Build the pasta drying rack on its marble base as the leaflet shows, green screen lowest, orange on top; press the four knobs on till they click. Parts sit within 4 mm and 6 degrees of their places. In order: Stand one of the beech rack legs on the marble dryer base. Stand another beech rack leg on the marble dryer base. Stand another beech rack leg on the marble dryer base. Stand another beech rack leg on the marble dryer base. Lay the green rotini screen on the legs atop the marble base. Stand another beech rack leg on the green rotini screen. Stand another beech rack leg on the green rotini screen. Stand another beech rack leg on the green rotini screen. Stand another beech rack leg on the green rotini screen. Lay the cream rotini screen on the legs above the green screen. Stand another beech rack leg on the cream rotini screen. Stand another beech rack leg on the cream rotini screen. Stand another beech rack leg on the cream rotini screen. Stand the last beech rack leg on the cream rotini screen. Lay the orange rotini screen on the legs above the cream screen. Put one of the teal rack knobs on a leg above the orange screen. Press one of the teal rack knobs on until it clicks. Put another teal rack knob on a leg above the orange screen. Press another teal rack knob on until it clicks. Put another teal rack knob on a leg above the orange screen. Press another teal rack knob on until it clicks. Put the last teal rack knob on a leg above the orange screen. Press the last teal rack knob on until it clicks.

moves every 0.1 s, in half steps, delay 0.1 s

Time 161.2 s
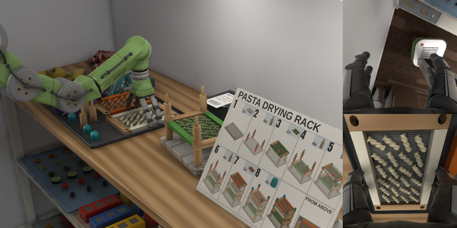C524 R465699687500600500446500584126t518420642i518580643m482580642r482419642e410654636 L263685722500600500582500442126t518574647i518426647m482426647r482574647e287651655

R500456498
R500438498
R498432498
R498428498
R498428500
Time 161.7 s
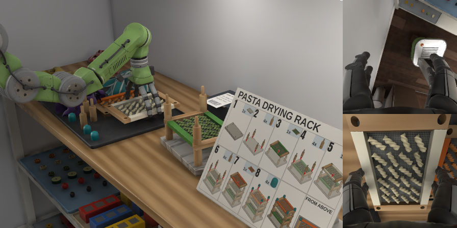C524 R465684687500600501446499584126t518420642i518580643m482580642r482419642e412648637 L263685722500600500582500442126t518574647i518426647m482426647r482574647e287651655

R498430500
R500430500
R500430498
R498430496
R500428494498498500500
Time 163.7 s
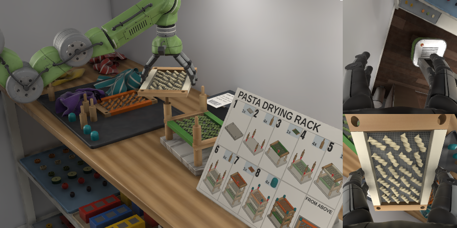C524 R492653651500600501401499511126t518420642i518580643m482580642r482419642e425612621 L263685722500600500582500442126t518574647i518426647m482426647r482574647e287651655

R537496450500464498500e527496482
R537498450498464498500e527494482
R537498452500464498500e529494482
R535498454500464500500e529494482
R535496454500466498500
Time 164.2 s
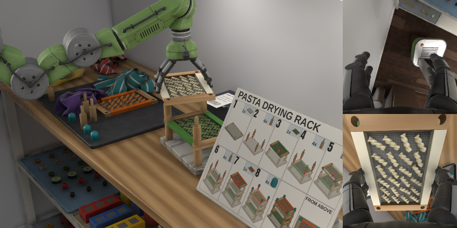C524 R504653636499600500404499472126t518420642i518580643m482580642r482419642e432611616 L263685722500600500582500442126t518574647i518426647m482426647r482574647e287651655

R531496458500468498500
R524498466500476498500e519496487
R515496477500484498500e516504493
R505496488500492498500m500453508r500551508
hold
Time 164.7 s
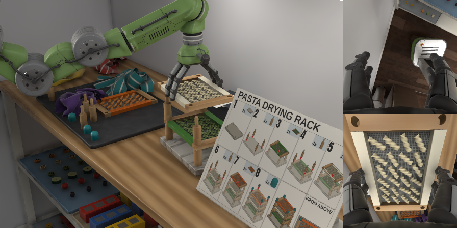C524 R510653630500600500410500456126t518420643i518580643m482580642r482419642e437609613 L263685722500600500582500442126t518574647i518426647m482426647r482574647e287651655

hold
hold
hold
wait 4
R496494500
hold
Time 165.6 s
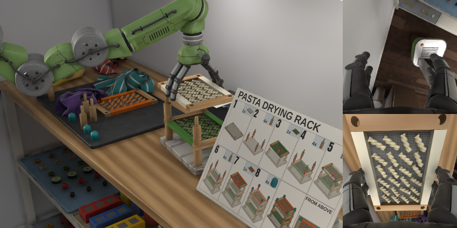C524 R510653630500600500410500456126t518420643i518580643m482580642r482419642e437610613 L263685722500600500582500442126t518574647i518426647m482426647r482574647e287651655

hold
hold
R503500482
R508502467
R510502465
R508502471498500498500
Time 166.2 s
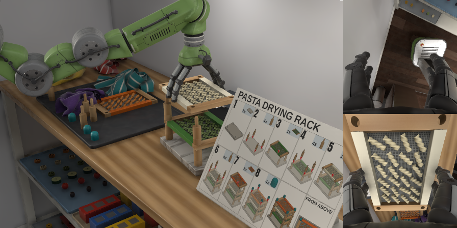C524 R511654626500600500410500456126t518420643i518580643m482580642r482419642e438610610 L263685722500600500582500442126t518574647i518426647m482426647r482574647e287651655

R503502484
R500502494
R496506500
R496510500
R496514498
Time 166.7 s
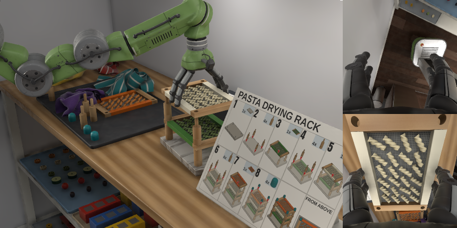C524 R513656623501600499410500456126t518420643i518580643m482580642r482419642e438612609 L263685722500600500582500442126t518574647i518426647m482426647r482574647e287651655

R496512498
R498506500
hold
hold
hold
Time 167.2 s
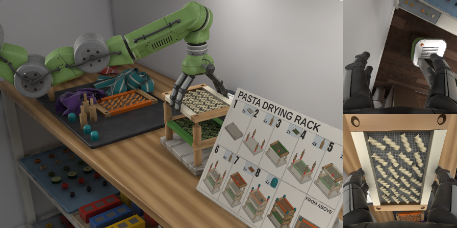C524 R513659623501600499410500456126t518420643i518580643m482580642r482419642e438613609 L263685722500600500582500442126t518574647i518426647m482426647r482574647e287651655

R496506498
R496516498
R496522498
R496518500
R496510500
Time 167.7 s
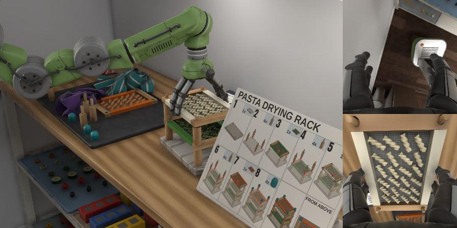C524 R513664623501600499410500456126t518420643i518581643m482580642r482419642e438616609 L263685722500600500582500442126t518574647i518426647m482426647r482574647e287651655

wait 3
Rt500519506i500469509m500472508r500531509
Rt500503501i500495502m500495502r500505502
Rt500499500i500501500m500501500r500499500
Rt500499499i500501499m500501499r500499499
Rt500499499i500501499m500501499r500499499
Rt500498499i500501499m500501499r500499499
Rt500492494i500507495m500507495r500492495
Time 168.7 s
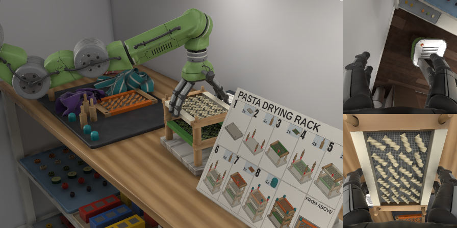C524 R513664623501600499410500456126t518416640i518584640m482584640r482416640e438617609 L263685722500600500582500442126t518574647i518426647m482426647r482574647e287651655

Rt500491493i500509493m500510493r500489493
Ri500507495m500508495r500492495
Rt500498499m500503498r500497498
Rr500501500
hold
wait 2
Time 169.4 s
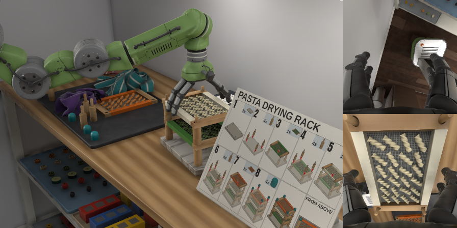C524 R513664623501600499410500456126t518408635i518592635m482592635r482408635e438617609 L263685722500600500582500442126t518574647i518426647m482426647r482574647e287651655

R498480500t500503502i500499501m500498502r500502502
R496460500500498500500t500508506i500493505m500492506r500507506
R490438507498496500500t500513509i500489508m500487509r500512509
R479430515494494498500t500512508i500487509m500486509r500514509
R460448535488488493500t500511506i500487508m500487507r500515507e468488526 Le500498500
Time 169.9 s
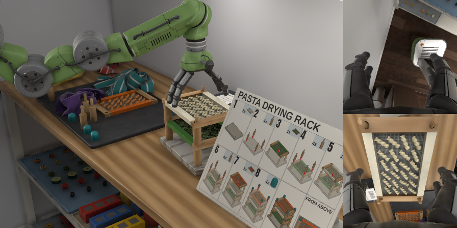C524 R511652624502600497411500454126t518420644i518583642m482581643r482418643e437609611 L263685722500600500582500442126t518574647i518426647m482426647r482574647e287651655

R445478550483480491500t500509503i500486505m500487504r500515504e450516537
R438498558481478489500t500507502i500486503m500487502r500512502
R436508558481478489500t500505500i500489500m500488500r500511500
R436514558481476489500t500504500i500489500m500489500r500511500
R435516556481476487500t500505500i500489500m500489500r500511500
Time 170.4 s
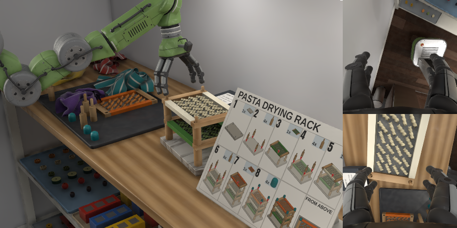C524 R494652641517597482424501435112t518433647i518561647m482559647r482441647e420617620 L263685722500600500582500442126t518574647i518426647m482426647r482574647e287650655

R435516556483478487500t500509500i500488500m500489500r500511500
R435514556483478487500t500510500i500489500m500489500r500511500
R435514556483478485500t500510500i500489500m500489500r500511500
R435516556485478485500t500509500i500488500m500489500r500512500
R433516554487478485500t500509500i500488500m500489500r500512500
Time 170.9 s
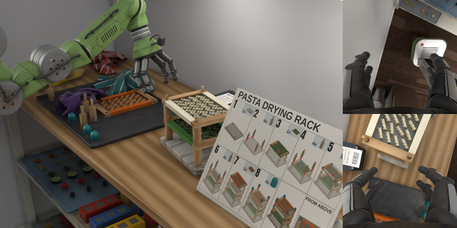C524 R479655655534590474438501422083t518446647i518545647m482544647r482456647e402626625 L263685722500600500582500442126t518574647i518426647m482426647r482574647e287650655

R429516551487478483500t500509500i500488500m500488500r500512500
R427516547487478483500t500510500i500488500m500488500r500511500
R425516545489478483500t500510500i500495500m500495500r500505500
R420516541489478483500t500510500i500495500m500496500r500504500
R416518535491478481500t500512500
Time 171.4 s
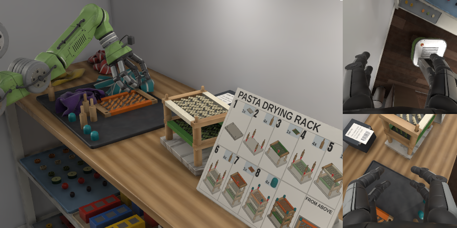C524 R457660669557578474458500409051t518464647i518531647m482531647r482469647e385635623 L263685722500600500582500442126t518574647i518426647m482426647r482574647e287650655

R414516530493478480500t500503499i500492498m500492498r500508498
R413516522493480482500t500512497i500479494m500479494r500520494
R411514514493482484500t500502500i500499500m500499500r500501500
R410516506493484484500t500502501i500507502m500507502r500493502
R408516502495484484500t500498501i500511503
